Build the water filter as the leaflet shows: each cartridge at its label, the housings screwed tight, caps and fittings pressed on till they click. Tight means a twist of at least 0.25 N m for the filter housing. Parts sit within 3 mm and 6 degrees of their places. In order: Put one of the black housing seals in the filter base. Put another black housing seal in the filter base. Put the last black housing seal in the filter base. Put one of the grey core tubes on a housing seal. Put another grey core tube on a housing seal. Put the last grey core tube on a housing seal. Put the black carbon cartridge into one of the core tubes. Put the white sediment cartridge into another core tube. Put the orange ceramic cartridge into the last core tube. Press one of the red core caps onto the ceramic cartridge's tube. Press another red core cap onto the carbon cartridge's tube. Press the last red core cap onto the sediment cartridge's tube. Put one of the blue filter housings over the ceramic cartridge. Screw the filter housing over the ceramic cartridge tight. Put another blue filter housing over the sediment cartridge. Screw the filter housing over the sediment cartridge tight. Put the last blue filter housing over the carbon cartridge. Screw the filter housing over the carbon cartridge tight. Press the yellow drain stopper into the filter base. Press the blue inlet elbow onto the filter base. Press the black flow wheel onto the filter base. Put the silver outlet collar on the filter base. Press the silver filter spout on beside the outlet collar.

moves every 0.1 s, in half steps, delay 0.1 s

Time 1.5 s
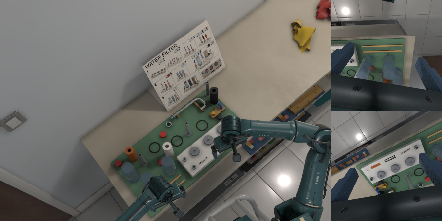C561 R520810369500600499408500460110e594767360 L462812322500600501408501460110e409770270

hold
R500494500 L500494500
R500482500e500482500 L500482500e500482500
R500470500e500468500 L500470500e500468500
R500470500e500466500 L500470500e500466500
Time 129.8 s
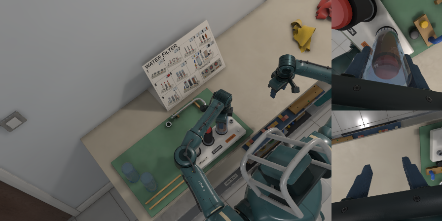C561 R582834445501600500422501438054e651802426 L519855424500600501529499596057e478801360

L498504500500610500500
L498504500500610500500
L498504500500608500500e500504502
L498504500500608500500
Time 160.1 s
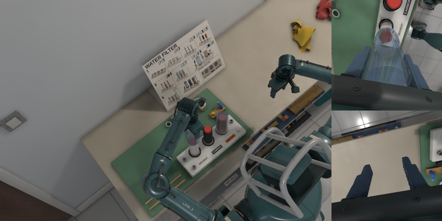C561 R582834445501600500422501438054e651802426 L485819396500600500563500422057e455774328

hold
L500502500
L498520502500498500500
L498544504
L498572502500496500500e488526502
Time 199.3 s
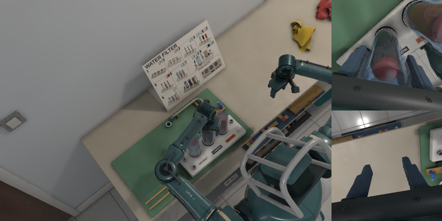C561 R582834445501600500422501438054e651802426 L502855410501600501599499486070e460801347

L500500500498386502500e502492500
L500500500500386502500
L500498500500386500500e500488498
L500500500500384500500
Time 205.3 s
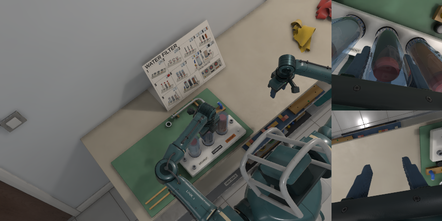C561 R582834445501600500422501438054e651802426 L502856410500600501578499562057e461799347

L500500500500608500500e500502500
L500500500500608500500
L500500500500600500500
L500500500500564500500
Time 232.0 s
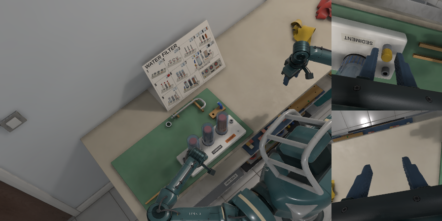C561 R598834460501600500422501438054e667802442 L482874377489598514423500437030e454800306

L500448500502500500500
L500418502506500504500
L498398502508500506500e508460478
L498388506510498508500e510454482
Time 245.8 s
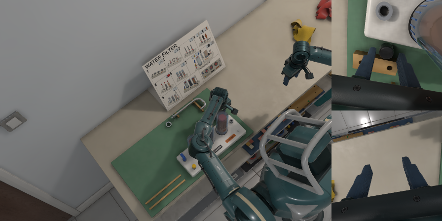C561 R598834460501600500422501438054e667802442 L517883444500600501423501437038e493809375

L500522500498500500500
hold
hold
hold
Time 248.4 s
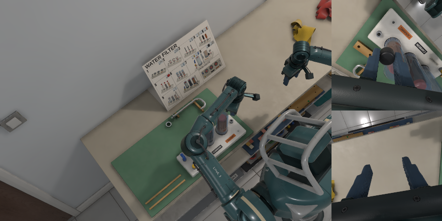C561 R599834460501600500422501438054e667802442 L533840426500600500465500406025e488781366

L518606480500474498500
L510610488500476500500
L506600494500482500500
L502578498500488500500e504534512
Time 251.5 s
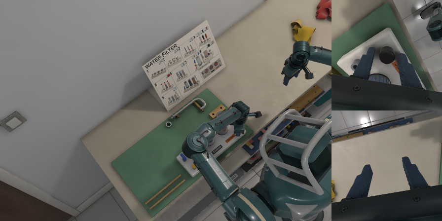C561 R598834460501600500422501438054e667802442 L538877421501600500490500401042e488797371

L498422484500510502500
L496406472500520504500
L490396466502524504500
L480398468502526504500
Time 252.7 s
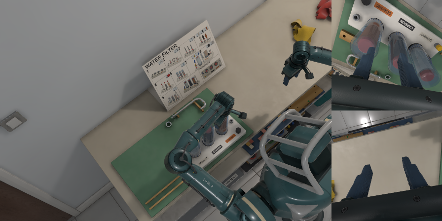C561 R599834460501600500422501438054e667802442 L513835414493600507442502419042e472778349

L390512525504528506500
L392514527504528506500
L394518527504530504500
L394522529504532504500
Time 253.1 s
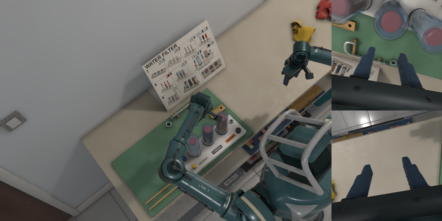C561 R599834460501600500422501438054e667802442 L490837419492599511426502432042e467783343

L402530529506534506500
L412540531506536506500e492528500
L420554533506532506500
L426568535506528504500
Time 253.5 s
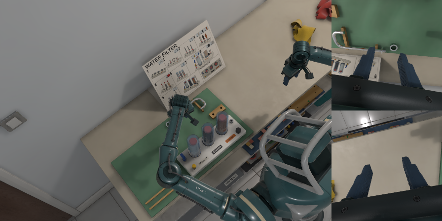C561 R598834460501600500422501438054e667802442 L469844425492598517412501452042e464790341

L440582537506524502500
L452590537506524502500
L466598538506524502500
L476598534506524502500e516554532
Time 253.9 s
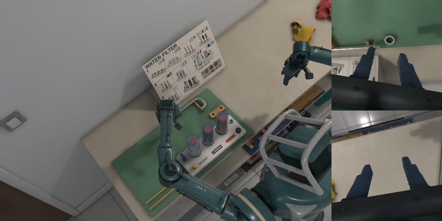C561 R598834460501600500422501438054e667802442 L456859432494598521405501469042e464801346

L486584528504520502500
L492560522504514502500
L498534512504508500500
L500512504
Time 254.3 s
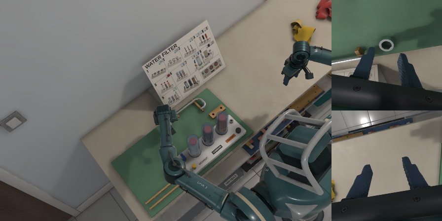C561 R598834460501600500422501438054e667802442 L451877438496597524402501483042e468811352

hold
hold
L502514504498500502500
L504530504
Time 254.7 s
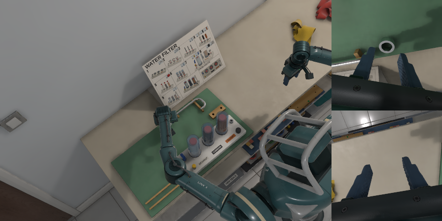C561 R598834460501600500422501438054e667802442 L451878438497597526401501484042e468812352

L504538504
L500532502
L500520500
hold
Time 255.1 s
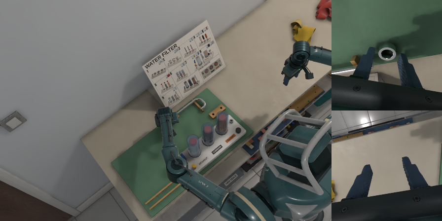C561 R598834460501600500422501438054e667802442 L451885439496597525401500484042e470815354

hold
hold
L500500500500500500460
L500500500500500500460
L500500500500500500460
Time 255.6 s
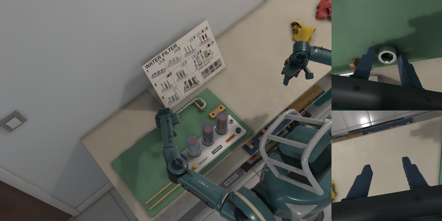C561 R598834460501600500422501438054e667802442 L452886439496597525401500484042e470816354

L500500500500500500467
hold
hold
L500486500
L502462500
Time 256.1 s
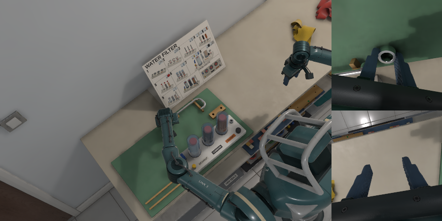C561 R598834460501600500422501438054e667802442 L452886439496597525401500484029e470816354

L512432500
L530412500e488444490
L538418500500492500500
L534446498498476500500
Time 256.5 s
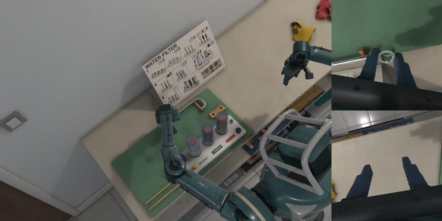C561 R598834460501600500422501438054e667802442 L454873439496597525401500484029e467809352

L528468498498464500500
L534472498500460498500
L544468497500460500500
L552466497500460500500
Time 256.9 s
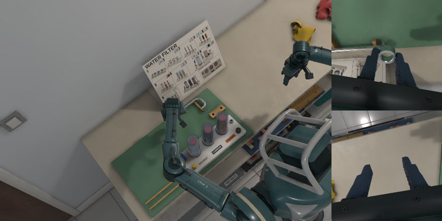C561 R598834460501600500422501438054e667801442 L462864439491597523407500463029e467802351

L556462499500460500500
L558462497500460498500e516464512
L558460497500462500500
L558460497500460500500
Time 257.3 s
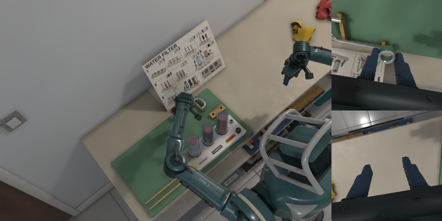C561 R598834460501600500422501438054e667802442 L473857438485597520421500438029e470796353

L560462497500460500500
L560462497500460498500
L560462495500460498500
L558460495500460500500
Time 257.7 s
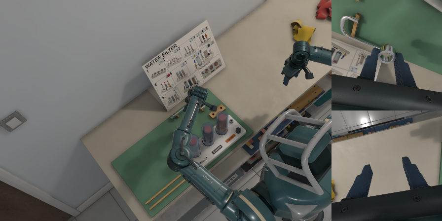C561 R598834460501600500422501438054e667802442 L485849437480597515442501419029e474789357

L558462497500460500500e536468524
L560460497500460500500
L558462497498460500500
L560462497500460500500
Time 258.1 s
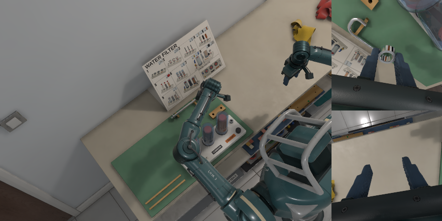C561 R598834460501600500422501438054e667802442 L498840436477597509468501405029e481783362

L558464495500460500500
L554468495500462500500
L548476497500462500500
L544482497500460500500
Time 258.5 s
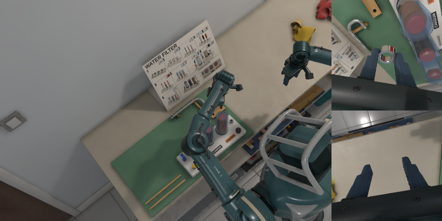C561 R599834460501600500422501438054e667802442 L510833435476597501496500400029e490779367

L540486496500460500500e536488514
L538492496500460500500
L538498496500462500500
L542508497500468498500
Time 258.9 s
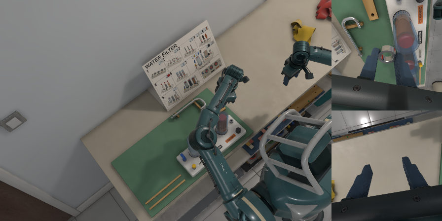C561 R599834460501600500422501438054e667802442 L518830434477597494524500403029e497777371

L546532497500478498500
L548568497500488500500
L540596498e512538520
L522610498e504546518
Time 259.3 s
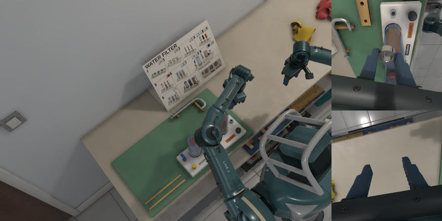C561 R598834460501600500422501438054e667802442 L528837434479597490541500409029e502781374

L508612498e498550514
L502614498e496556512
L500602500e500552512
L500582500
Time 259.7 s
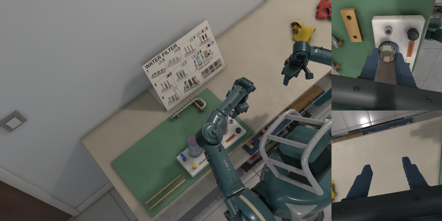C561 R598834460501600500422501438054e667802442 L531860434478597490541500409029e502791378

L500552500
hold
L500504500
hold
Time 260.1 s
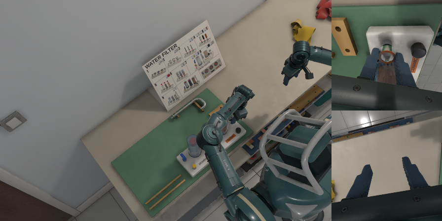C561 R598834460501600500422501438054e667802442 L531872434478597490541500409029e502798379

hold
L500512502
L500526502
L502532502
L500528500
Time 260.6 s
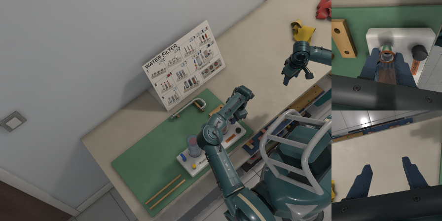C561 R598834460501600500422501438054e667802442 L531875434479597490541500409029e503799379

L500516500
hold
hold
L500502500500500500513
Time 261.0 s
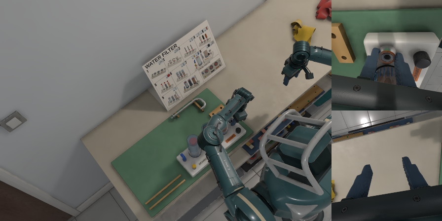C561 R598834460501600500422501438054e667802442 L531878434478597490541500409029e503802380

hold
hold
hold
hold
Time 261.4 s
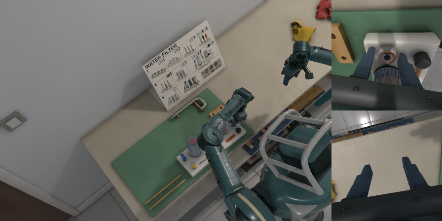C561 R598834460501600500422501438054e667802442 L531878434478597490541500409042e503802380

hold
L500474500
L500446500502500500500
L500418502504498498500e490444488
L500402502508496498500e488436484
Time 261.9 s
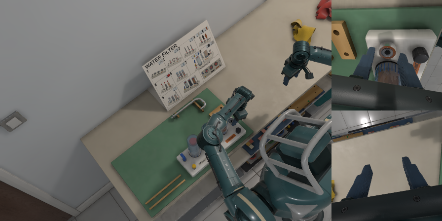C561 R598834460501600500422501438054e667802442 L531873434478597491541500409042e502799379

L500390504510494498500e486436480
L494390504510494498500e486442478
L480394510510494498500e486446476
L464404516512492498500
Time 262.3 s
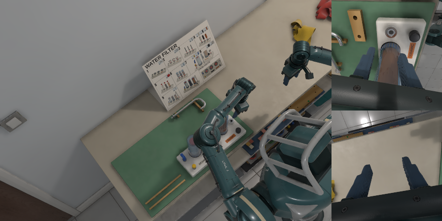C561 R598834460501600500422501438054e667802442 L530851435480598497544506411042e500786375

L438432525516490498500
L414466531518490500500
L402506535516490500500
L402532535514492500500
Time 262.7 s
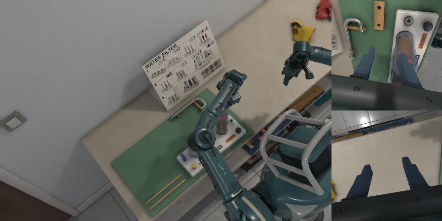C561 R599834460501600500422501438054e667802442 L518837439481598506550515415042e494780370

L404548535512494500500e466530490
L406552533512494500500e472532494
L408554531512494500500e474536494
L410556531512494500500e478542496
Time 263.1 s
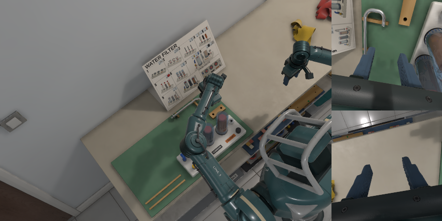C561 R598834460501600500422501438054e667802442 L498845446481597514554522419042e486786367

L412560531514494500500e480544498
L418568531514492500500
L434578525512494500500
L450588517510496502500
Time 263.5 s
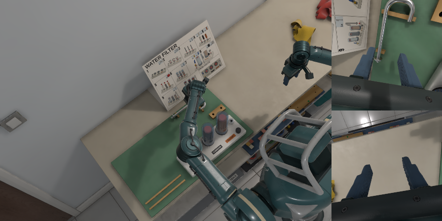C561 R598834460501600500422501438054e667802442 L480857453480596522558529424042e483795367

L472580510508496502500
L488562506506498500500
L498534502504498500500
hold
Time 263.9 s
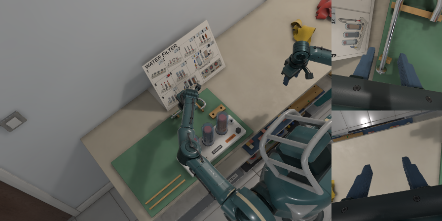C561 R598834460501600500422501438054e667802442 L472873455479594526560534428042e482806368

L502500500
hold
L500502502500500500489
L496518508
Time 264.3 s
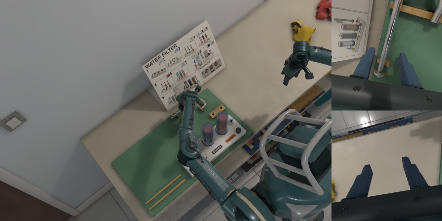C561 R598834460501600500422501438054e667802442 L473875455478594527561534428042e482806368

L494536516500502500500
L492546518
L492542514
L494526508
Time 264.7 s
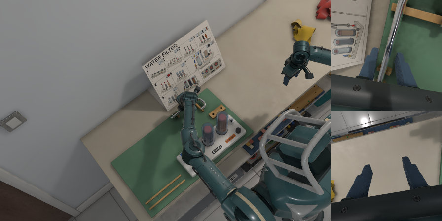C561 R598834460501600500422501438054e667802442 L471882458479594527560534428031e486812370

hold
hold
hold
R500500500500500500474 L500500500500500500469
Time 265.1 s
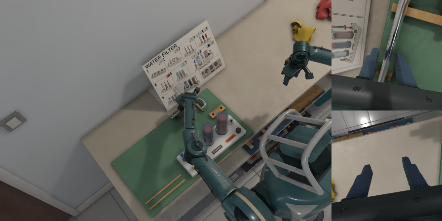C561 R598834460501600500422501438054e667802442 L471884459479594527560534428031e488815371

hold
hold
hold
hold
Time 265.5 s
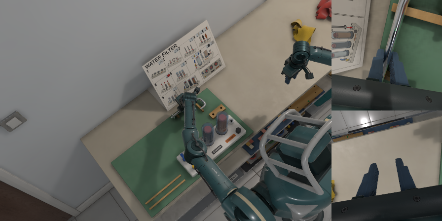C561 R598834460501600500422501438028e667802442 L471884459479594527560534428012e488815371

hold
L500486500
L500462500e492470496
R488496494498500502500 L500432498504498494500e476450486
R468486484496500504500 L506408492510498484500
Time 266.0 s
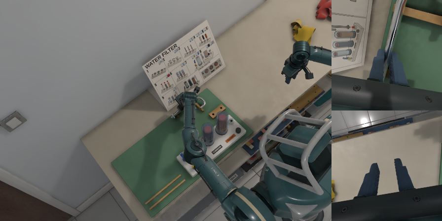C561 R598834460501600500422501438028e667802442 L471881459479594527560534428011e487812371

R442474469494500508500 L510394482514500476500
R421466457492500510500 L516394470514500474500
R407462451492500512500 L520404460516500474500
R403460449490500512500 L525418456518500474500e441462421
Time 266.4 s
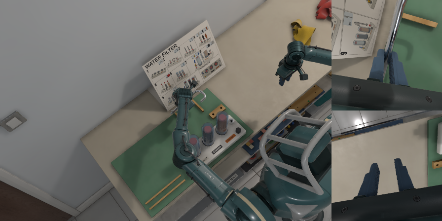C561 R588830454497600496422495438028e660799446 L473861455491593535565532431011e476801362

R403458449490498514500 L525432448522500472500
R403458449490498514500e428472523 L529438442524500470500
R405460449490500514500e426468517 L533440432524500470500
R403460449490500512500 L535438422522500470500
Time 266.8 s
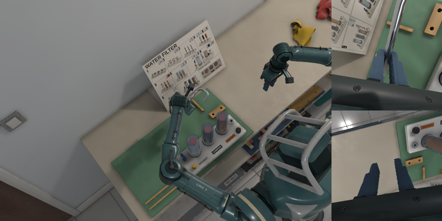C561 R568821444488599489423484438028e644794452 L478845445508587549571530436011e464795343

R405460451490500514500 L539440412522500470500
R403458451490500514500 L539440410522500470500
R405458451490500514500 L539440410522500472500e481508386
R403458449490498514500 L537438410522500472500
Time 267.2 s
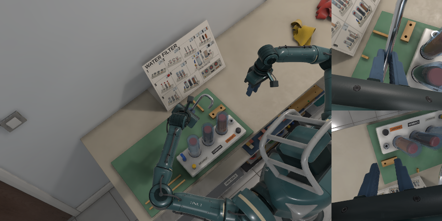C561 R548813434479596482425472440028e628789454 L486833428524574563577526441011e456796320

R405458449490498514500e420472489 L537444414522500472500
R405460449490500514500 L533452424522500470500
R405460451490500514500 L525478442522500474500
R405460453490500514500 L516512462518500480500
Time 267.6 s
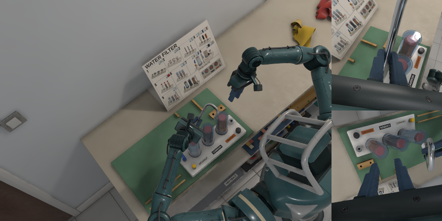C561 R528804423471592475428462442028e611783452 L493821410536557574581520445011e455799298

R415464457492500512500 L510526480512500488500
R432472465494500510500 L504518492
R458480479
R482492492498500504500
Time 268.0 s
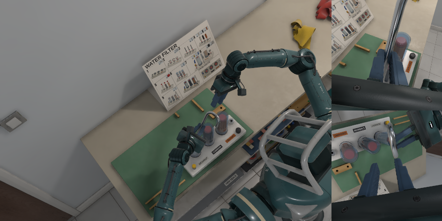C561 R510797414464588469432453444028e596780448 L495824405541546579583517447011e456804289

hold
hold
hold
hold
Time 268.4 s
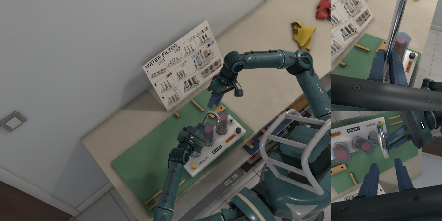C561 R508796413462587469433451445028e594780447 L495824405541547579583517447011e456804289

R490516496e498500500
R480534490
R474550484
R474556482
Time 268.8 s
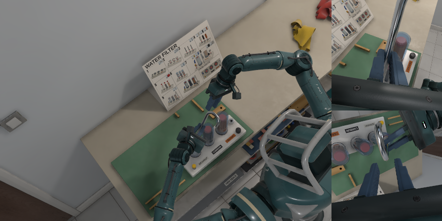C561 R505801411462587468433451445028e593781447 L495824405541547579583517447011e456804289

R476552482
R482542484
R490524492
R496508498
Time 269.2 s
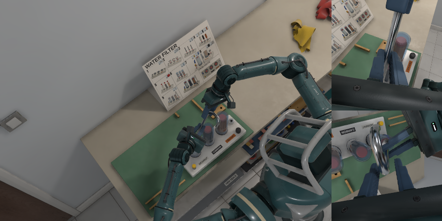C561 R501810408463587468433451445028e589785447 L495824405541547579583517447011e456804289

hold
hold
R500500500500502500472
hold
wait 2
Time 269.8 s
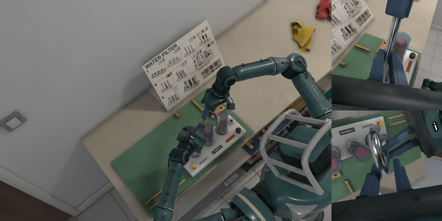C561 R501811407462587469432451445019e589786447 L495824405541547579583517447011e456804289

hold
hold
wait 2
L500502500500500500524
hold
